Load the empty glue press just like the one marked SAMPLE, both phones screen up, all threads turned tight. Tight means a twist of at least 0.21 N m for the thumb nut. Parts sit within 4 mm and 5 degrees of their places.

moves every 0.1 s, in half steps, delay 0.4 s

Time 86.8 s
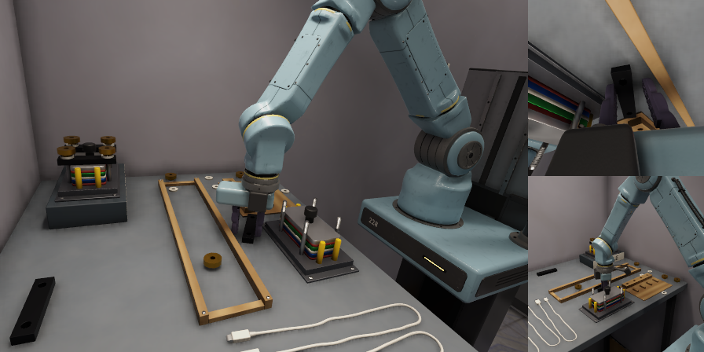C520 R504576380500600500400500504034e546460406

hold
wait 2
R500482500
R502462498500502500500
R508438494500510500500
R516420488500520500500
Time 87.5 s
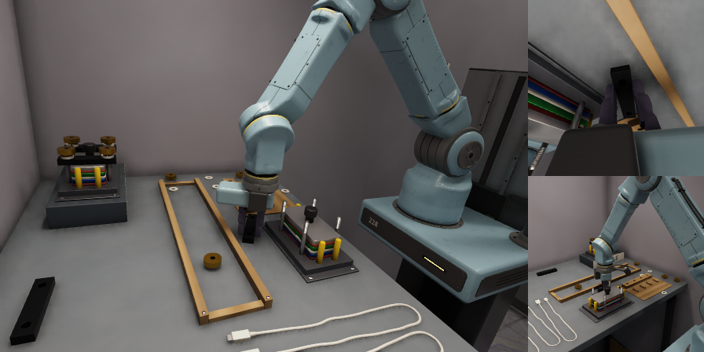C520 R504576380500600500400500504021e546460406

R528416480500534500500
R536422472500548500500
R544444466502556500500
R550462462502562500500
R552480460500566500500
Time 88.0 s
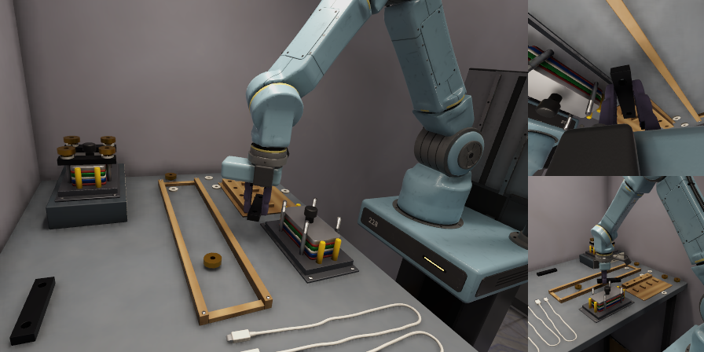C520 R506560378500600499401500516021e554453407

R552494462500566500500
R550500464500564500500
R548506464500560500500
R534518474500542500500
R518530488500522498500
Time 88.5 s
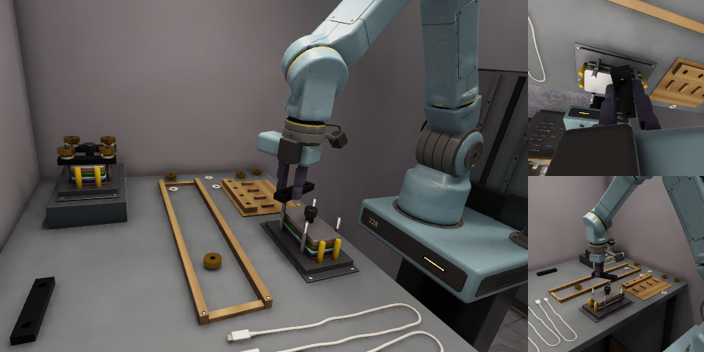C520 R520549368499600500425500567021e570444402

R506524496500510498500
hold
hold
hold
hold
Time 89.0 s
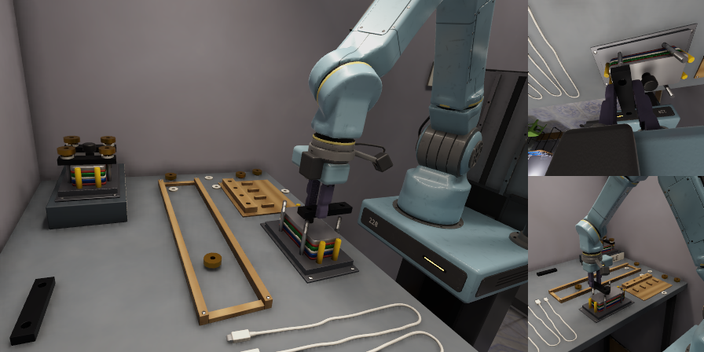C520 R529554362500600500457500590021e576444396

R500500500
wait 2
R500502500500498502500
R500504500
R500510500
R500516500
R500524500
R500530502
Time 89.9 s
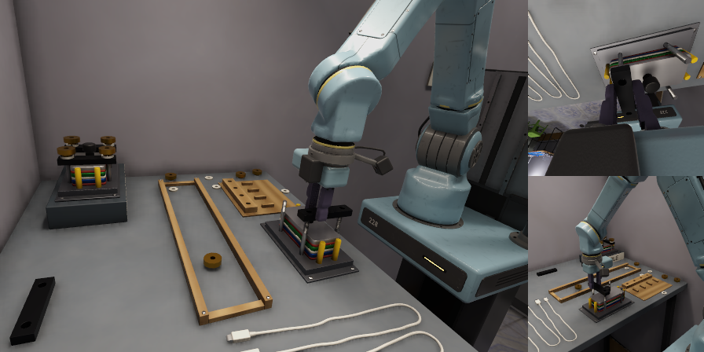C520 R529554362500600500457500590021e575444395

R500526502
R502518500
R502510500
hold
hold
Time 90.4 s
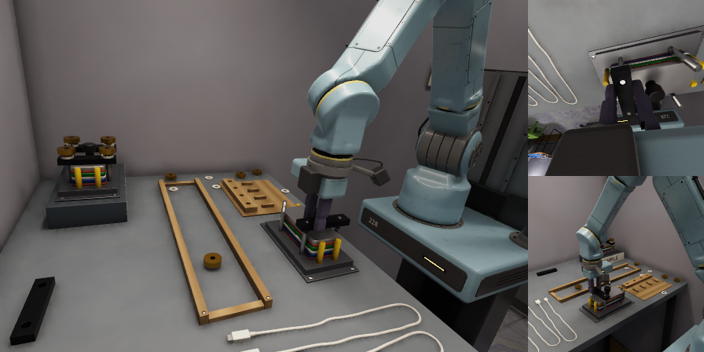C520 R529559362499600500457500590021e573447393

R500500500500500500510
R500500500500500500507
hold
hold
hold
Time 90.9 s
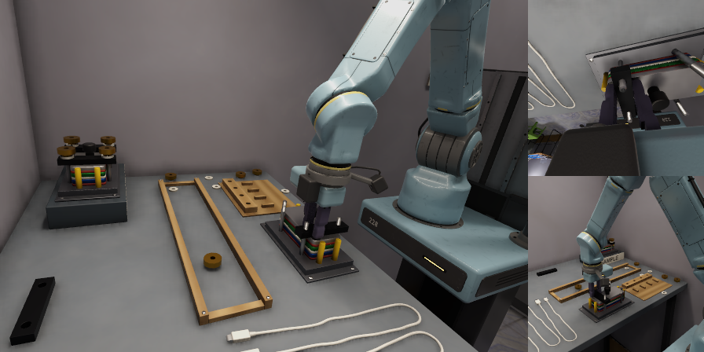C520 R529562362499600500457500590021e571448392

R500498498
R502494496
R502480496
R496464496502502500500
R474450494502518494500
R450444488504538488500
R428468479504554484500
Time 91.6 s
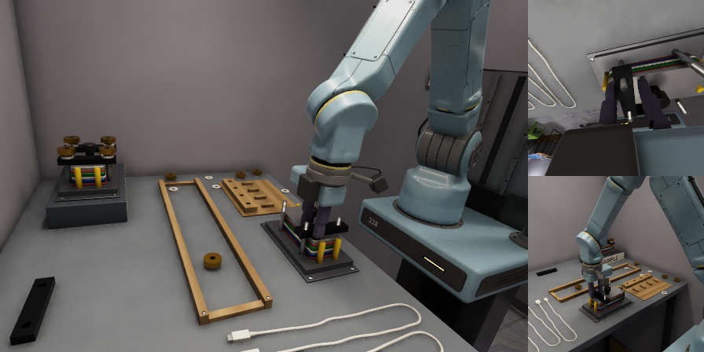C520 R529561361499600500457500590028e572447392

R414494473502566480507
R406514471500572478500
R404520471498574478510
R406522467494572478500
R406520469490570480506
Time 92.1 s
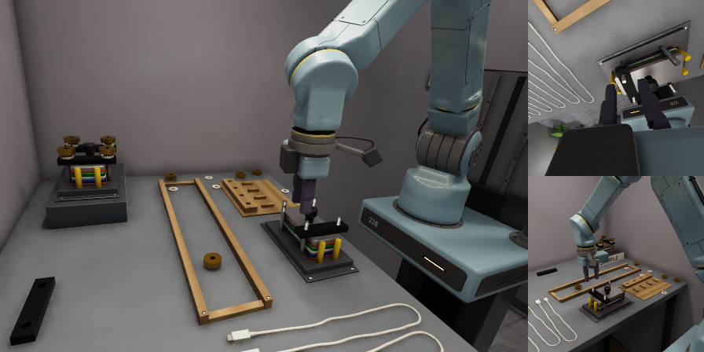C520 R518550358509600501487500599028e566451389

R404520469486570482500
R402520467484572484506
R400520465484572486500
R400520465482572490506
R400518467480572492500
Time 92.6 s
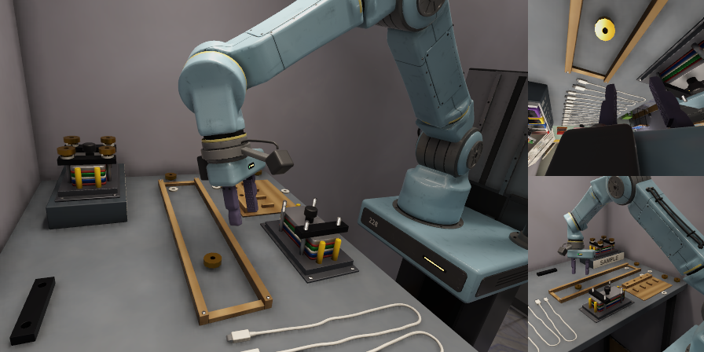C520 R494554350525596487548499588046e549468384

R396518469478572494506
R394520467476572498500
R394520469476572502506
R392518469476574504500
R396518473478570506503
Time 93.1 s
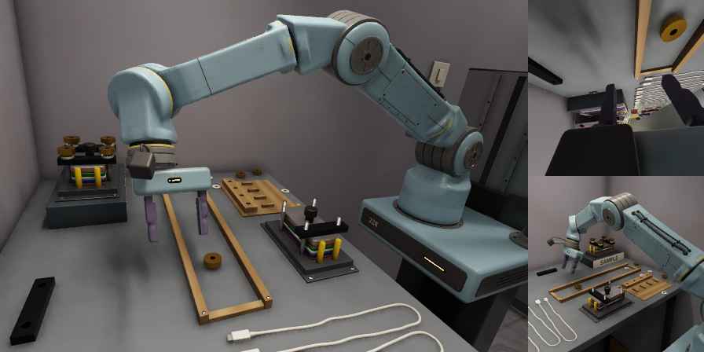C520 R468559340519589457592499539058e532490386

R416522479482556508500
R442524488488538508500
R470514494494518504500
R490506498498506502500
hold
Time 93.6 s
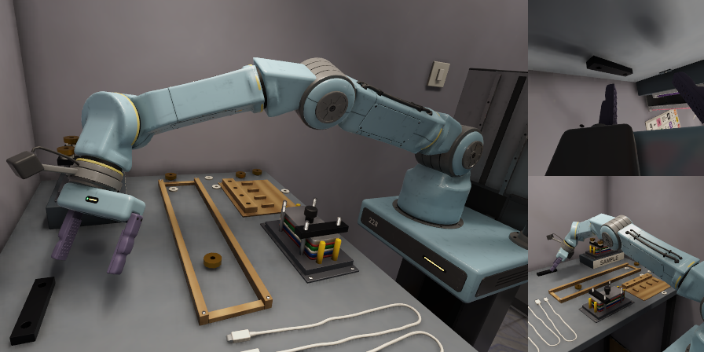C520 R439564331483577439596499473072e524509387

hold
hold
R498512494
R496526490
R494534488
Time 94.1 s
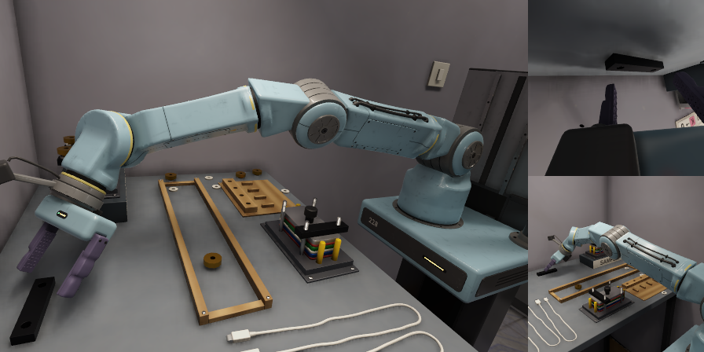C520 R432567330471573438590500457072e523516386

R494526490500500500489
R502514492
R510504492500500500478
R514498492
R512502494500500500487
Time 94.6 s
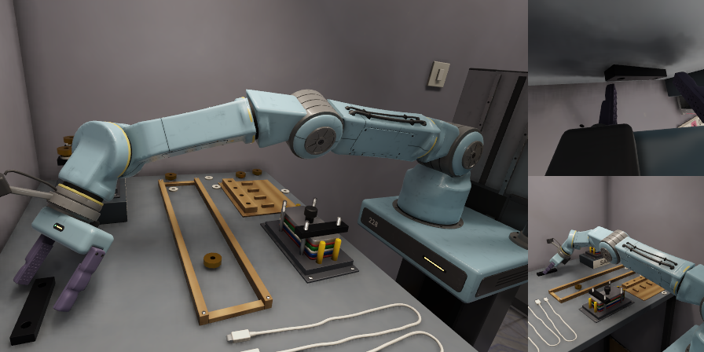C520 R431572328471573439590500457072e522522386

R512500494
R514502492500500500483
R514502492
R514502496
R508500498
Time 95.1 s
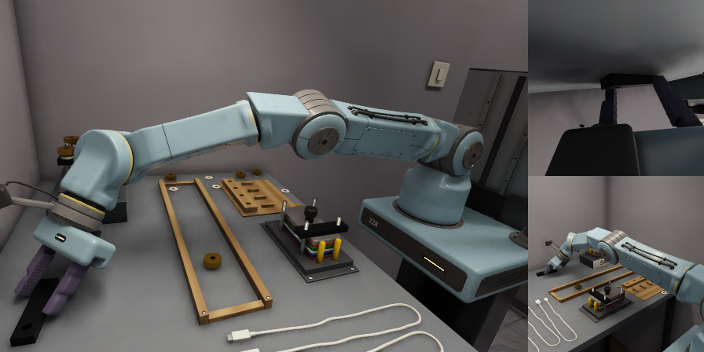C520 R433574326470573438590500457044e523520385

hold
hold
R500500498500500500485
hold
R500502500
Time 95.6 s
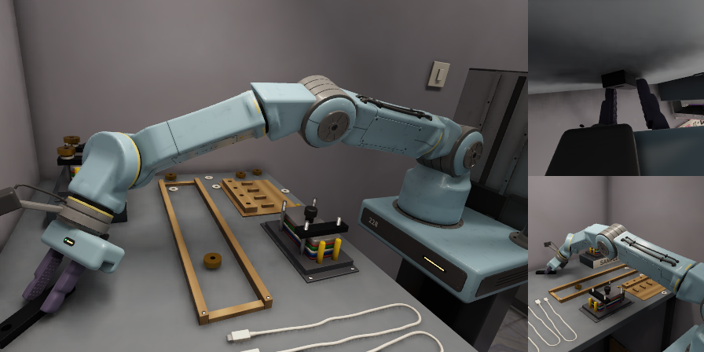C520 R436574324470573438590500456027e525514382

hold
hold
hold
R500490500
R504478504500496500500
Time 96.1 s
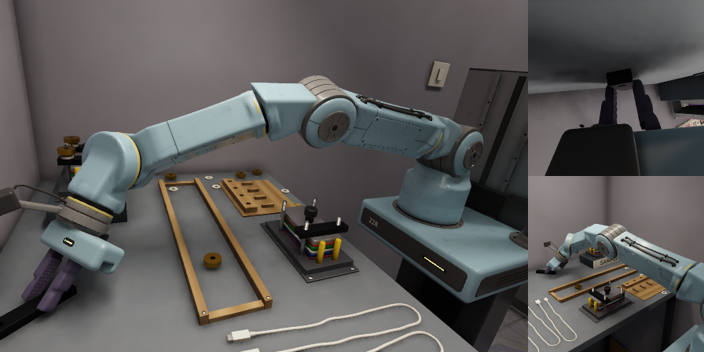C520 R436574324470573438590500457021e525514382

R528462516500478498500
R556458530500456498500
R578464541500440498500
R590474547500432498500
R594476551500428498500
R594476553500428498500
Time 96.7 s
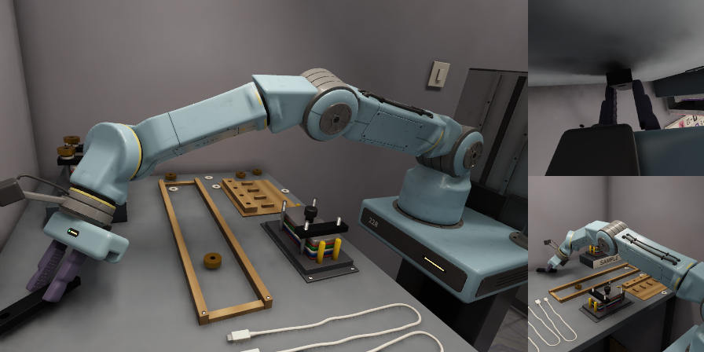C520 R439569326475573437593500463021e526509384

R594478555500428498500
R594478557500428498500
R592478557502428498500
R594476557502426498500
R592476559502426498500
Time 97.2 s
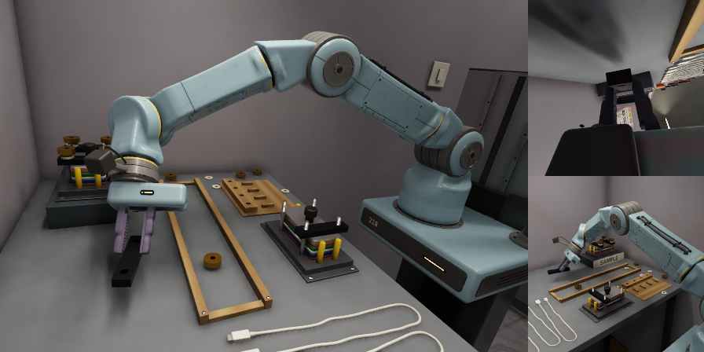C520 R462562339516573434597500523021e526494395

R588478559502428498500
R588478561500428498500
R588476563500428498500
R586478563502428498500
R584482561502428498500
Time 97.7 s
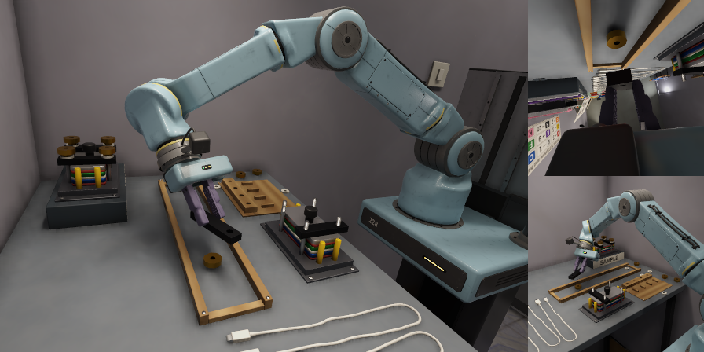C520 R487556355554574459561499579021e529483401

R584486561502428500500
R578490559502430500500
R558504544502448500500
R536518528500466500500
R516516512500484500500
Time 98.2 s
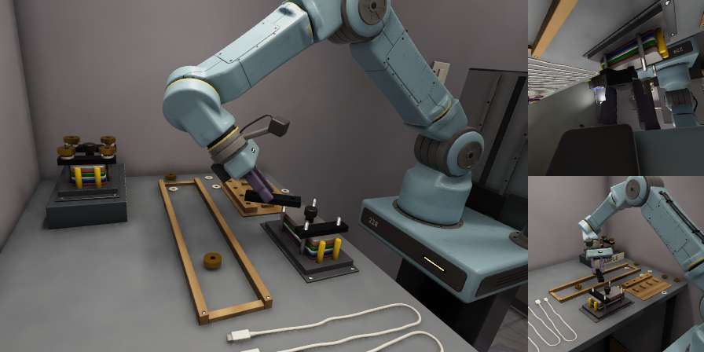C520 R513550373568573506492499600021e540467403

hold
hold
hold
hold
hold
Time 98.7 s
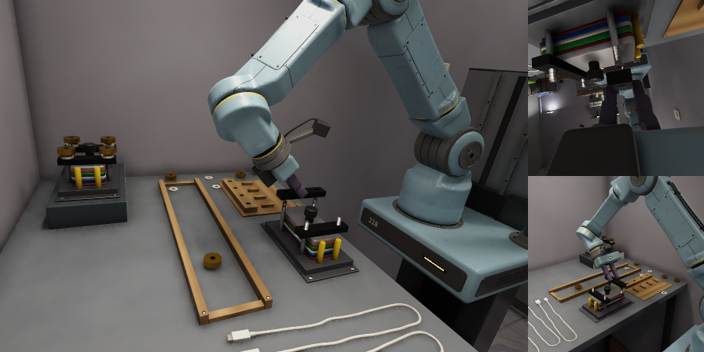C520 R524552381561574529459498591021e545463402

hold
R500502502
R498504502500498500500
R498510500
R500516500
R502524500
R500530500
R500526500
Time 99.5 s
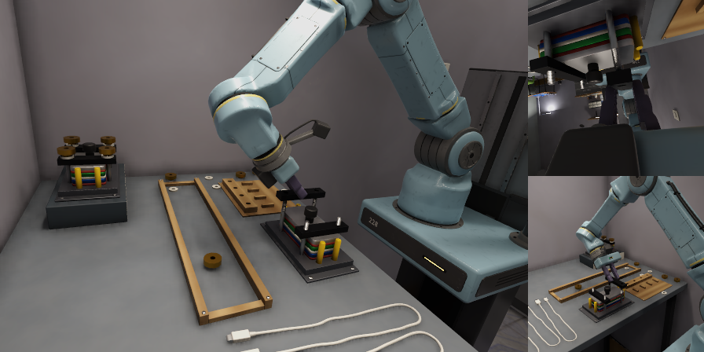C520 R524553382561574529458498591021e545463402

R500518500
R500510500
hold
hold
hold
